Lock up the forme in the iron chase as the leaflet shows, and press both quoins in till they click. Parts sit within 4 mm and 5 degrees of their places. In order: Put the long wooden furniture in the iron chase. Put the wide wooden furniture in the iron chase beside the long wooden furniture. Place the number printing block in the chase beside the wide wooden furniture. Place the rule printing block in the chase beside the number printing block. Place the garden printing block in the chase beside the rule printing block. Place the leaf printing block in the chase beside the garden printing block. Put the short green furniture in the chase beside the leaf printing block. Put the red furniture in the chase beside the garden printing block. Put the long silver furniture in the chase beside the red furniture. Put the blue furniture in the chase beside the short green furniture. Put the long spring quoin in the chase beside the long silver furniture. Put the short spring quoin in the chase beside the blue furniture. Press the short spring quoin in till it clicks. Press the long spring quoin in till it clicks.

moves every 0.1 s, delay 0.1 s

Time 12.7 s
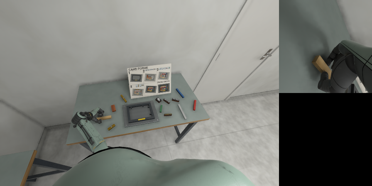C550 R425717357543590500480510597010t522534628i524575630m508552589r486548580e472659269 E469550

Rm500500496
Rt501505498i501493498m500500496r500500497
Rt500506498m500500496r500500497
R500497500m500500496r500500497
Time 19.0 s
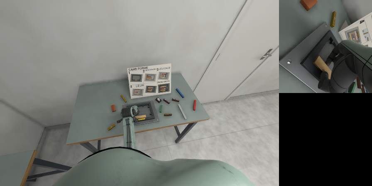C550 R500713358538592490482519597012t522534629i524576631m508554576r486551567e500667252 E469550

Rt500492500i498510499m500499506r500498505
Rt500492501i498510499m500498509r500497507
Rt500496500i499506500m500498509r500498510
Rm500500507
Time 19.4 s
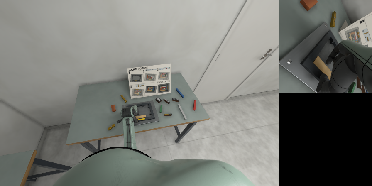C550 R500713358538592490482519597023t522527629i522584630m508553581r486549571e500667252 E469550

Rm500500505r500500505
hold
Rm500500502
R500495500r500500501
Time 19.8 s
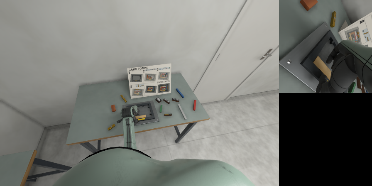C550 R500713358538592490482519597025t522526629i522586630m508552589r486548579e500667252 E469550

R499486500
R498480501502497501500
R496480500505492504500
R494483500508488506500
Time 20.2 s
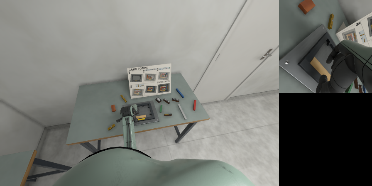C550 R500707358537592493478516596025t522526629i522586630m508552589r486548580e501667250 E469550

R491488501510487506500
R489492503510486507500
R487495504509485507500
R487497505509485506500
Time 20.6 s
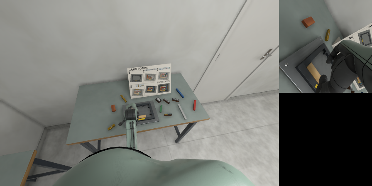C550 R496702360529595511460501592025t522526629i522586630m508552589r486548580e501667245 E469550

R487499504508485506500
R486500504508484506500
R486500505507483505500
R486500506506483504500
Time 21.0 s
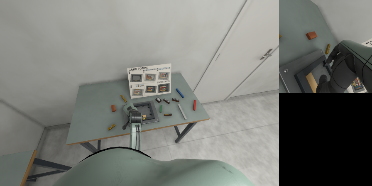C550 R489701362516595529440486579025t522526629i522586630m508552589r486548580e502668241 E469550

R484500507505483503500
R483500507504482502500
R483500507503482500500
R483500508503482499500
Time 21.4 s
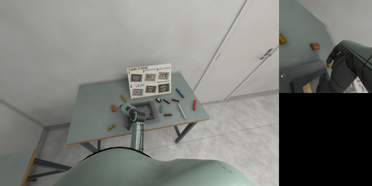C550 R480701366501592539420478556025t522526629i522586630m508552589r486548580e502667246 E469550

R482500508502482497500
R481500508502482496500
R480501509501482495500
R479501509501483494500
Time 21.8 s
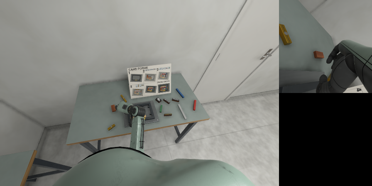C550 R472701369495591542407481531025t522526629i522586630m508552589r486548580e502666257 E469550

R479501509501483494500
R479501509501483495500
R478501509501482495500
R477502510501482496500
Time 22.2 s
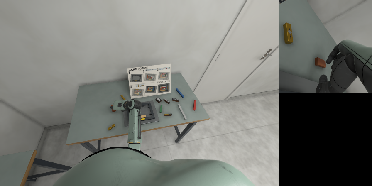C550 R464701373493590543401488508025t522526629i522586630m508552589r486548580e501664266 E469550

R477503511500482498500
R478505510499482500500
R480507510499484501500
R483509508499487502500
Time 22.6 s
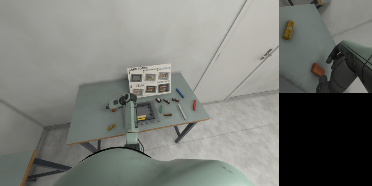C550 R453703377485590540402492480025t522526629i522586630m508552589r486548580e498659280 E469550

R489511505499491502500
R496509502500494501500
R499504501
hold
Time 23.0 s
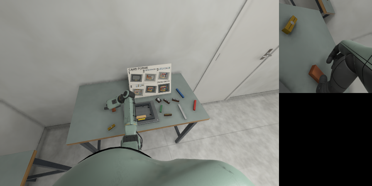C550 R447708379477590536407490465025t522526629i522586630m508552589r486548580e497655288 E469550

hold
R500509501
R500517502
R500518501500500501500
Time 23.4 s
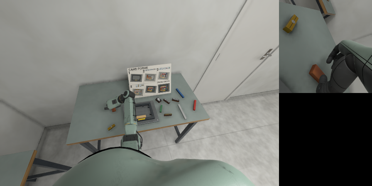C550 R447710380477590536407490465025t522526629i522586630m508552589r486548580e497655290 E469550

R500515501
R500513500
R500509500
R500505500
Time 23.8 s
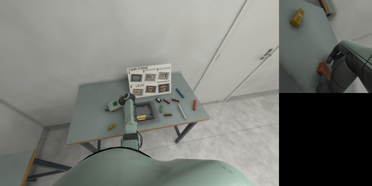C550 R447717380476590536407489465025t522526629i522586630m508552589r486548580e497654291 E469550

hold
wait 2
Rt500502500i500498500
Rt500506499i500495500
hold
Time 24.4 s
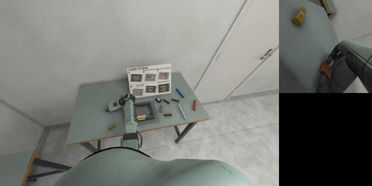C550 R447718381476590536407489465024t522526629i522585630m508552589r486548580e497654291 E469550

Ri500495500
Rt500502500i500495500
Rt500497500i500499499
Rt501500499i501497498m500500499r500500499
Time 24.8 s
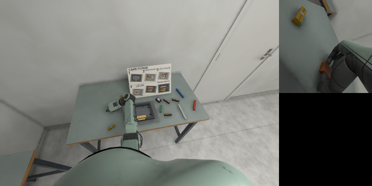C550 R447718380476590536407489465017t522531629i523580631m508552589r486548580e497654291 E469550

Rt501503498i501496497m500500496r500500496
Rt501506498i501495498
Rt500506499i500494499m500500496r500500496
R500499500i501494499m500500496r500500497
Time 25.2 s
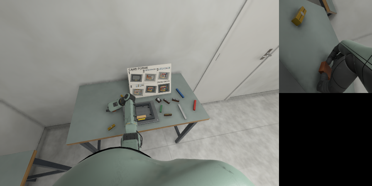C550 R447718380476590536407489465016t523531628i523579629m508553586r486548577e497654291 E469550

R500496500t500506499m500500496r500500497
R500493500t500506498i501494498m500500496r500501497
R500489500m500500496r500501497
R500487499
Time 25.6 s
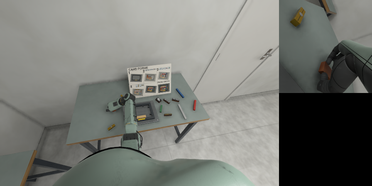C550 R447716381476590536407489465015t522532629i523579630m508553581r486549573e497654290 E469550

R500486500i501493498m500500497r500501497
R500488500m500501497r500501497
R500492500
Rr500501498
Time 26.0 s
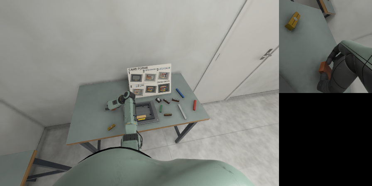C550 R447710380476590536407489465016t522532629i523579631m508553577r486550569e497655290 E469550

hold
hold
R504492498500501500500
R511484495500502499500
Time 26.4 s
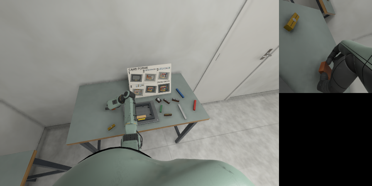C550 R447709380476590536407489465016t522532629i523579631m508554576r486551567e497655290 E469550

R524483490501504497500
R536486486502506497500
R544489482501508497500
R548492481500508497500
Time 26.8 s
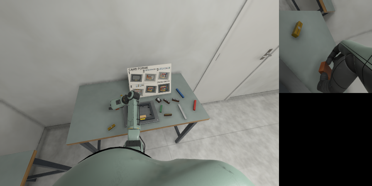C550 R460702376482590540404493472016t522532629i523579631m508554576r486551567e500658282 E469550

R549495482497507499500
R548499483495506501500
R545505485493504502500
R539511487493502502500
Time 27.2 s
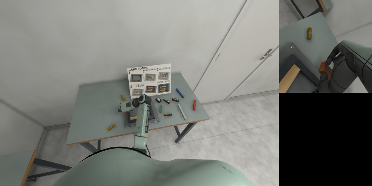C550 R481701368486592537402492482016t522532629i523579631m508554576r486551567e506662273 E469550

R525516492494501502500
R511518497496501501500
R502511499
R500504499
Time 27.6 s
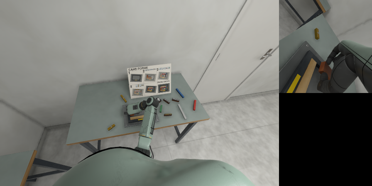C550 R490708365484594531402488485016t522532629i523579631m508554576r486551567e510662273 E469550

hold
hold
R500499502
R500499503501500500500
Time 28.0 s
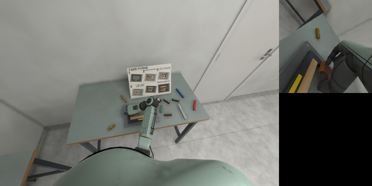C550 R491708365484594531402489485016t522532629i523579631m508554576r486551567e509662273 E469550

R500502502
R500506501
R500508500
R500508500
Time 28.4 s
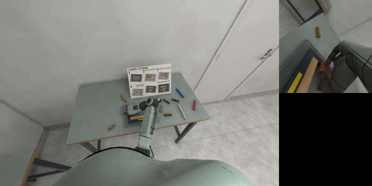C550 R491710366484594532402489485016t522532629i523579631m508554576r486551567e510662274 E469550

R500509500
R500509499
R498505497
R497501495
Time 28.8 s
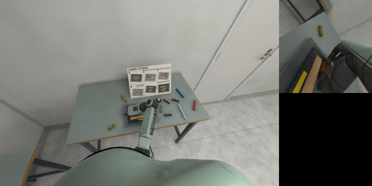C550 R491713365484594532402489485016t522532629i523579630m508554576r486551567e510662273 E469550

hold
R499501498
hold
hold
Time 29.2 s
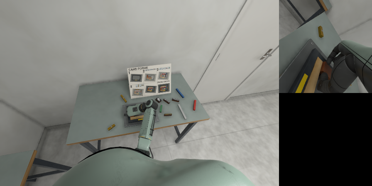C550 R490713364484593532402489485016t522532629i523579630m508554576r486551567e509662272 E469550

Rt500503499i500497499
Rt500499500i500499500
Ri500501500
Rt500499500
Rt500499500i500501500
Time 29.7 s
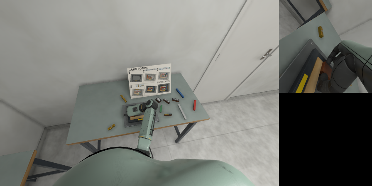C550 R490713364484594532402489485017t522531629i523580630m508554576r486551567e509662272 E469550

Ri500502500
Rt500497499i499503500
Ri499504500
Rt500499500
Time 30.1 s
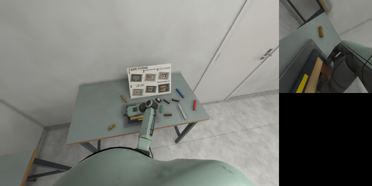C550 R490713364484594532402489485019t522529629i523581630m508554576r486551567e509662272 E469550

Ri500502501
hold
hold
R500497500
R500493500
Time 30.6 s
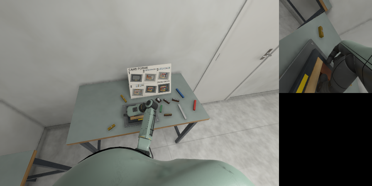C550 R490713364484594532402489485022t522528629i523584631m508554576r486551567e509662272 E469550

R500488500m500499504r500499504
R500483500i500499500m500500507r500497507
R500482500m500500507r500498509
R500482501m500500507r500499507
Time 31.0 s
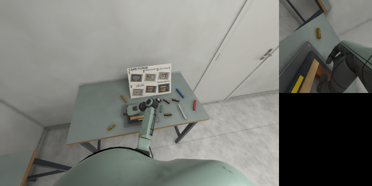C550 R490708364484594532402489485021t522528629i523584631m508553580r486550571e509662272 E469550

R499487500m500499506r500500505
R499494500m500499505r500500503
R500499500m500500503
Rm500500502r500500501
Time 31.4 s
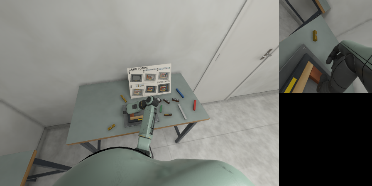C550 R490702364484594532402489485021t522528629i523584631m508552589r486548579e509662272 E469550

hold
Rt500500501i499502502
Rt501494509i498510511
Rt501479518i497525518
Rt502466518i498533515
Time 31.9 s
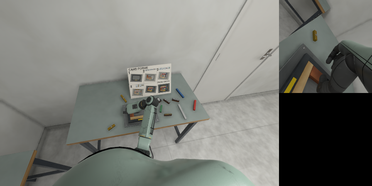C550 R490703364484594532402489485033t523522638i520595643m508552590r486548579e509662273 E469550

Rt499466510i500527507
Rt497479502
Rt496491499i500506499
Rt498496499
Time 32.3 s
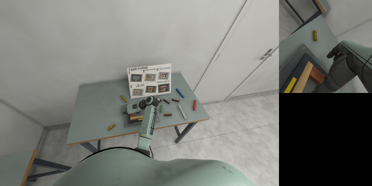C550 R490703364484594532402489485079t521490648i520622649m508552590r486548579e509662273 E469550

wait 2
Ri500501500
R503497502500500499500t500504501i500497501
R509492504501502499500t500507501i500493501
R519490509503505498500t500510501i500491501
